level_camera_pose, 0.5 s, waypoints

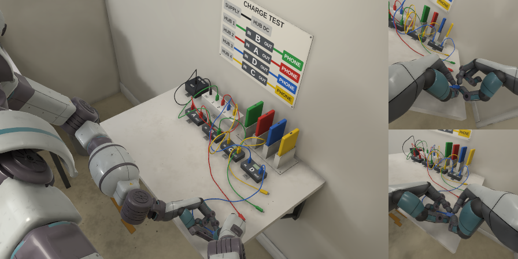R 76 1040 520, -27 94 22, 64 0 77, 0, tips 24 43 134, 27 70 135, 9 56 79. L 53 1038 536, 69 48 -54, -60 -5 -80, 3, tips 21 -41 153, 24 -74 155, 9 -54 93. Base. Camera 1882, 0 73 69, 100 0 0
R519760380473594522564500577000t500500500i500500500m500500500 L513759384569548446440495420003t500500500i500500500m500500500 B500500500

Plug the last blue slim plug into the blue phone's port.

Rt501509495i502492495m500500501 L513759384569548446440495420000t501483495i502518495m500501496
